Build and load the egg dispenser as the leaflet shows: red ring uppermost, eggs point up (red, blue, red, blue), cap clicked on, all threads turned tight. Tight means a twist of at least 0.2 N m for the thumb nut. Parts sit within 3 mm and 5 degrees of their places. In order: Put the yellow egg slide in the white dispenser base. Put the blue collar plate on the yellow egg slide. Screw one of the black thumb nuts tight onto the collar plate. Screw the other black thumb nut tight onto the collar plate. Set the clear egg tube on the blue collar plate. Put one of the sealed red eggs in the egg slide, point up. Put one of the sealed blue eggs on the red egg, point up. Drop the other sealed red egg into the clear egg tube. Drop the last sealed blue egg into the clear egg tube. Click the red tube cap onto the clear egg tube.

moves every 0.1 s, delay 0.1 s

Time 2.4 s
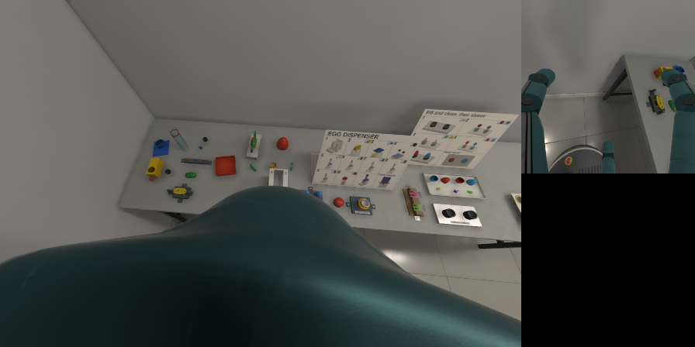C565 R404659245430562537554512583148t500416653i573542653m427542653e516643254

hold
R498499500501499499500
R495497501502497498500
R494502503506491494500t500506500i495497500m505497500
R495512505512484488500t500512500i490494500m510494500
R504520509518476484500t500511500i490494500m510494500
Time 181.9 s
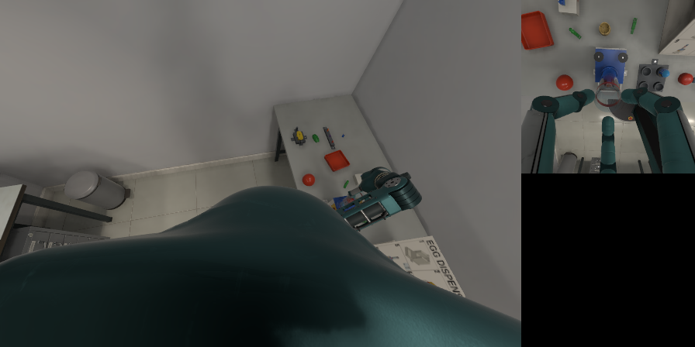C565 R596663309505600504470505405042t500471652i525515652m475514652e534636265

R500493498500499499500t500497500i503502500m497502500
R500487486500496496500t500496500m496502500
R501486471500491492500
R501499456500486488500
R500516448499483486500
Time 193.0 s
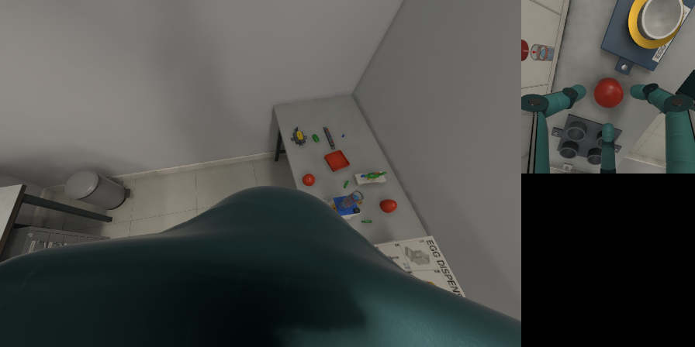C565 R602729229500600500400500495067t500458652i536521653m464521652e528640244

R500519500t500512500i489494500m510494500
R500514500t500511500i490494500m510494500
R500509500t500502500i496497499m504498500
Rt500509497i486492494m513492495
R499502500t500519492i475485487m524486488
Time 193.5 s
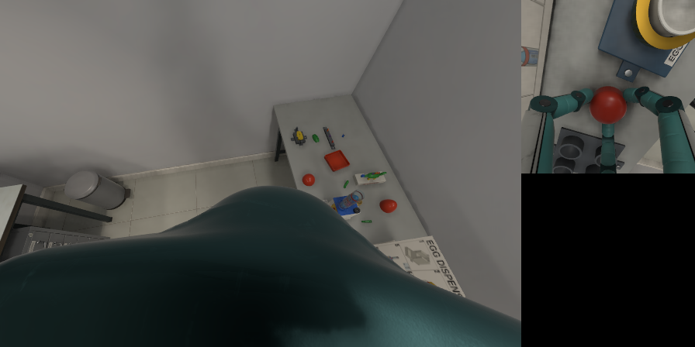C565 R602735230501600500400501495046t500468652i526515652m473516652e533638243

Rt500525489i470482483m530483483
hold
hold
R500496500
R501491501
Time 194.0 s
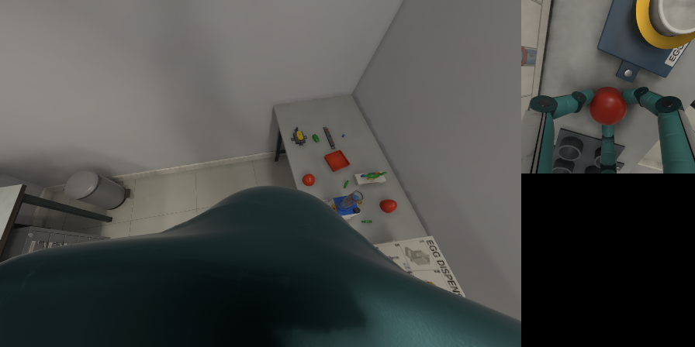C565 R602735230501600500400501495043t500470651i526515652m474515651e532638243

R501481504500499500500
R501470510500497499500
R502461522501491496500
R502457535502484494500
R500455543502479492500
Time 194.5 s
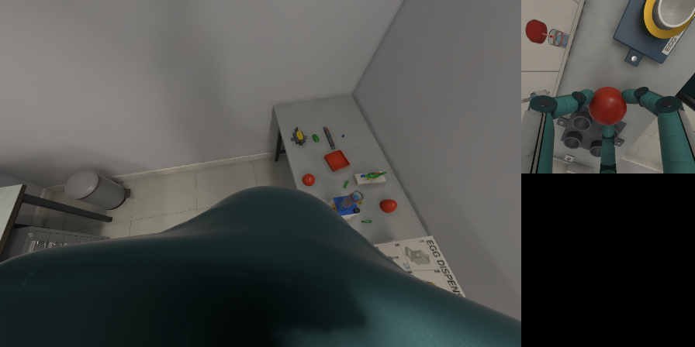C565 R603719238506600501402506483043t500470651i526515652m474515651e521642247

R498455546501477491500
R496457546500477491500
R495457546500476491500
R495456546499476493500
R496454545499478495500
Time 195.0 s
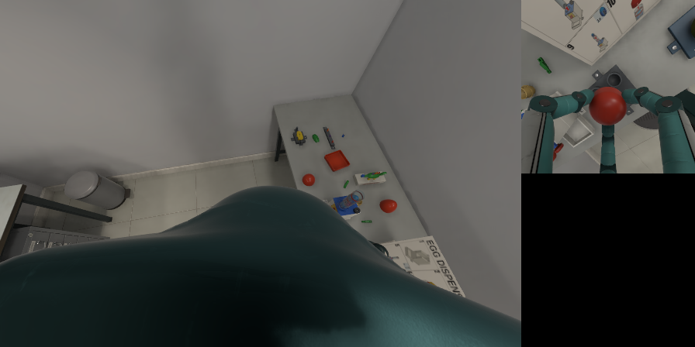C565 R601696262520598506419519445043t500470651i526515652m474515651e510644251

R497453544498479498500
R498453543497480501500
R499452543497482503500
R498452543496483505500
R496455545496484507500
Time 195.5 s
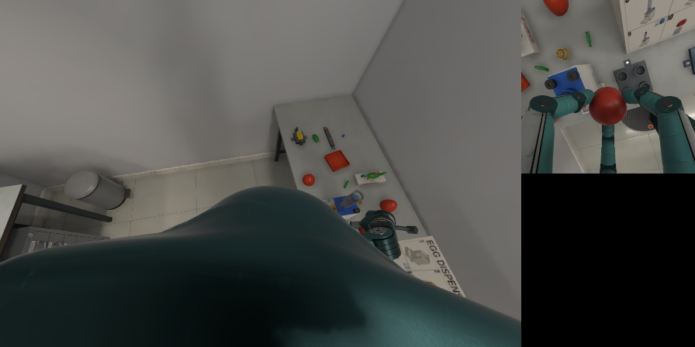C565 R599671284516598506441514420043t500470651i526515652m474515651e520642254

R495459548495484509500
R494470550495486510500
R494481549496488509500
R495495536498492506500
R497504520499496503500
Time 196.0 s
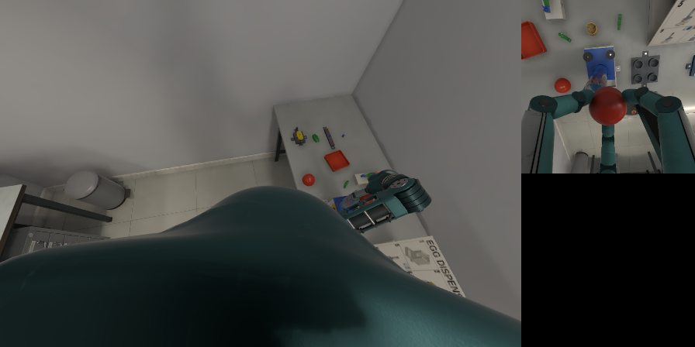C565 R596658307502600500460500408043t500470651i526515652m474515651e537635267

R498505508
hold
hold
hold
R501502500502500499500
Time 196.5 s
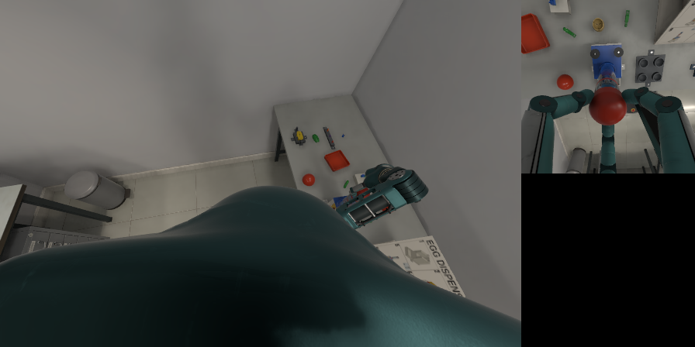C565 R596659309501600500461500408043t500470651i526515652m474515651e537635268

R501504500504500499500
R501507499506500498500
R501509499506500498500
R501508499
R501506500502500499500
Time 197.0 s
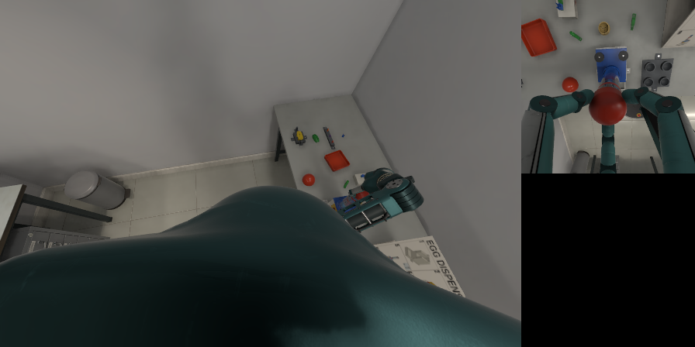C564 R596663309503600508460508409043t500470651i526515652m474515651e534637265

R500506501
R500508500500500500500
R500509500
R500509500
R499509500
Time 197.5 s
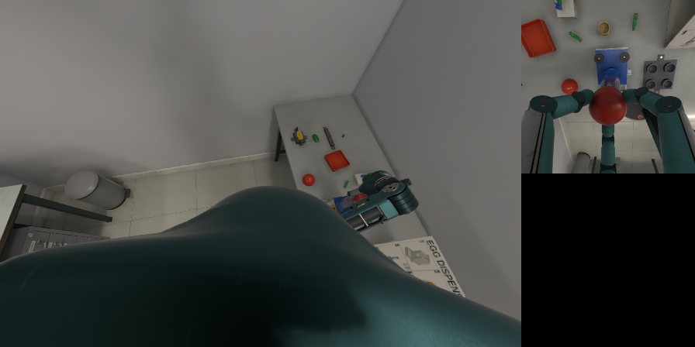C565 R597667309503600508460509409043t500470651i526515652m474515651e532637264

R499509500
R500509500i472482484m528483484
R500510500i472482485m528483485
Ri472482484m527483485
hold
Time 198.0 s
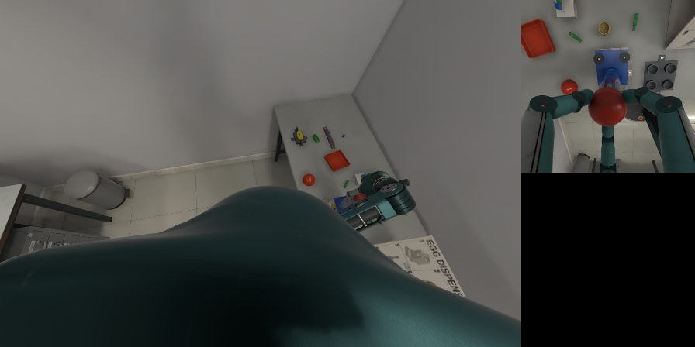C564 R597667309504600508461509409043t500470651i525515651m474515650e533638264

hold
R501507500
R500504500
R500501500
R501498501
R501496501
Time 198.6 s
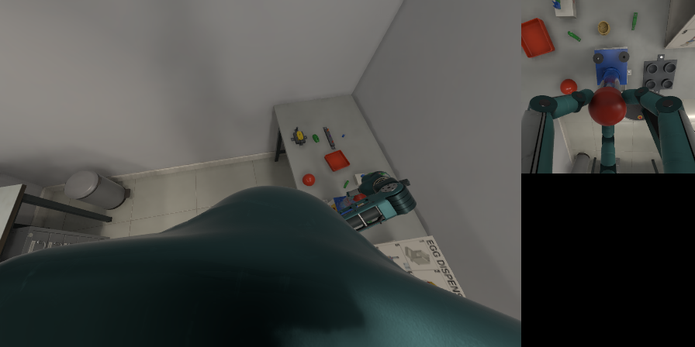C565 R596667309503600508460508409043t500470652i525515651m474515650e532637264

R500494500
hold
hold
R500499501
hold
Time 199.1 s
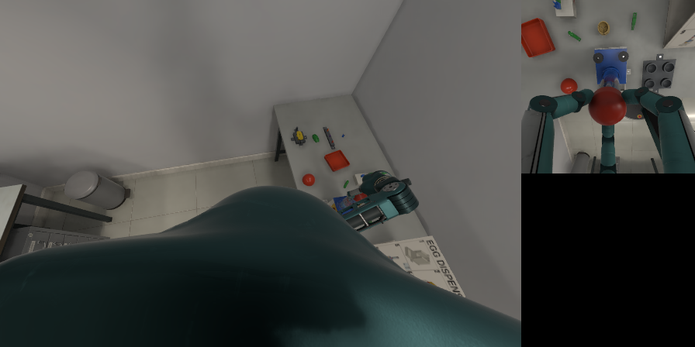C565 R596666309503600508461508408043t500470652i525515651m474515650e533637264

hold
R500501500
R499503500
R499504500
R499504500t500518493i477487489m522487490
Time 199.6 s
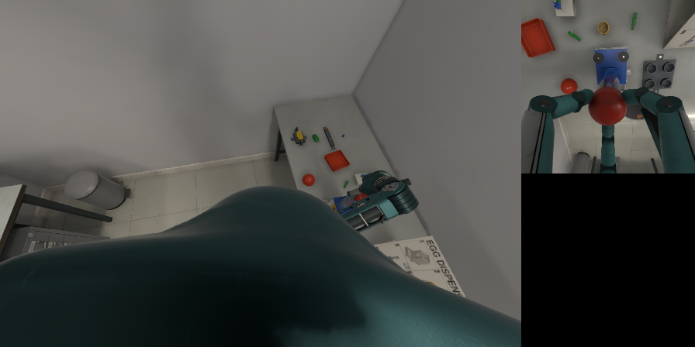C565 R596666309503600508461508408043t500470652i525515651m474515650e532637264

Rt500506498i492495498m508495498
Rt500499500i500500501m500500501
Rt500499500i501500500m499500500
Rt500499500i501501500m499501500
Rt500499499i501501499m499501499
Rt500495500i505503500m495503500
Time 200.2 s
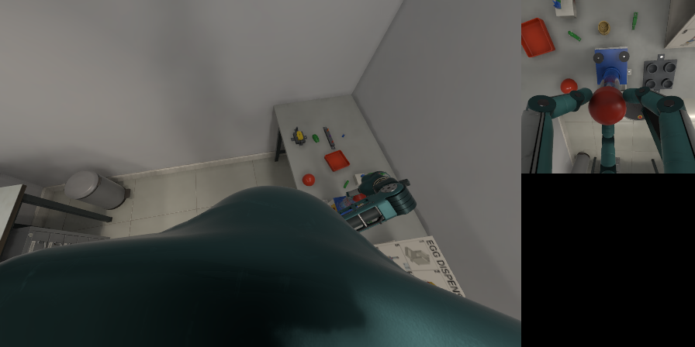C565 R596667309503600508461509409048t500467652i528516652m472516651e532638264

Rt500491500i508505500m492505500
Rt500493501i507504501m494504501
hold
hold
hold
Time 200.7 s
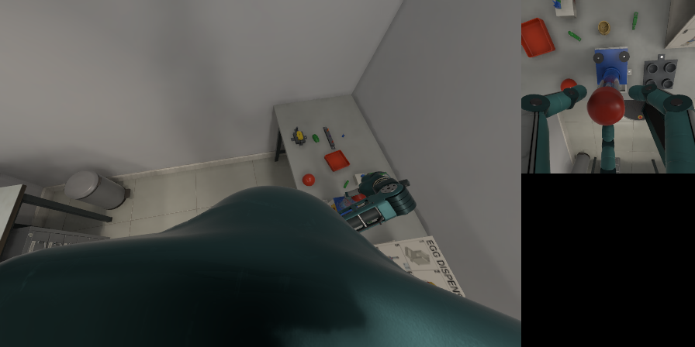C565 R596667309503600508461509409065t500458653i535520652m465520652e532638264

R500497500m499500501
R500493500
R500485500
R498480501501499499500
R485476504504497495500
R470475507507494490500
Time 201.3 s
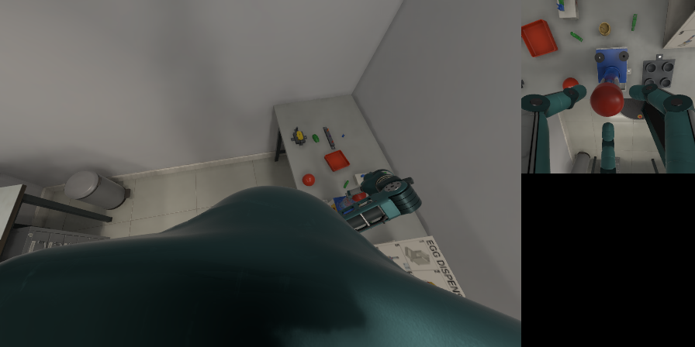C565 R595660309505599510462511408066t500458653i535520652m464521653e532638264

R455478509510490485500
R446482510512488482500
R446485509512488482500
R453487508511490484500
R467491506507493489500
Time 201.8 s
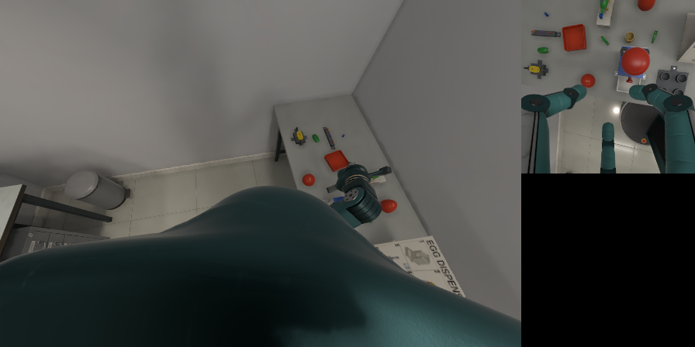C565 R572650314529591531485536408066t500458653i535520652m464521653e505644252

R480495505504496495500
R491498503
hold
R500500500500500500500
R500500500
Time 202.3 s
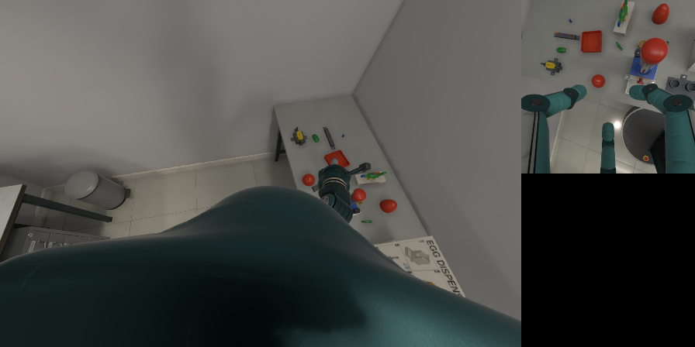C565 R564648316534587537493541409066t500458653i535520652m464521653e499644248

hold
hold
hold
hold
hold
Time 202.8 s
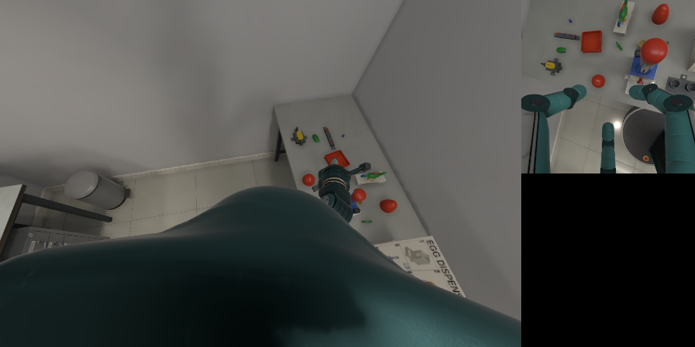C565 R564648316534587537493541409066t500458653i535520652m464521653e499644248

hold
hold
hold
hold
hold
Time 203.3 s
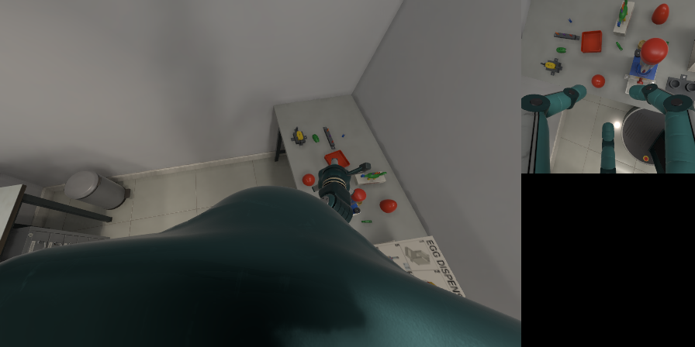C565 R564648316534587537493541409066t500458653i535520652m464521653e499644248

hold
hold
hold
hold
hold
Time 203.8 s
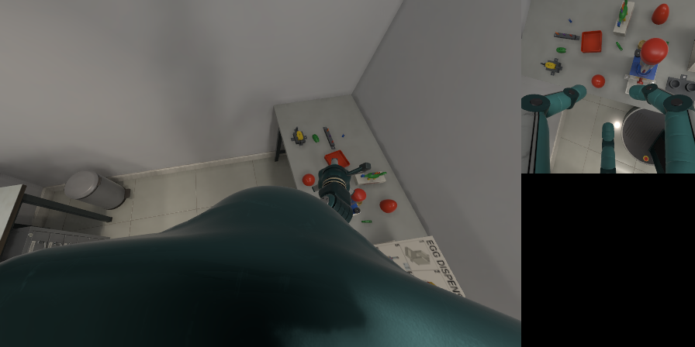C565 R564648316534587537493541409066t500458653i535520652m464521653e499644248

done
